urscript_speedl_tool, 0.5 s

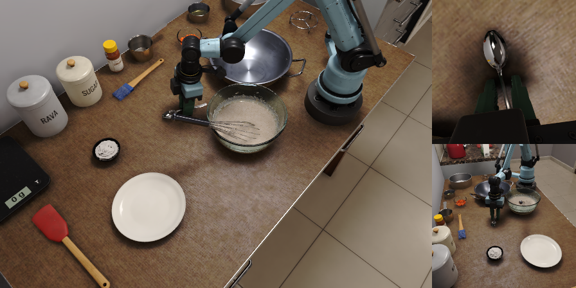R -89 790 644, -13 99 -6, -38 0 92, 22. Camera 805, 0 84 55, 100 0 0

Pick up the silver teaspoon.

speedl(in_tool([0.005, -0.001, -0.006, 0.00, 0.00, 0.00]), a=5)
rq_move(254)
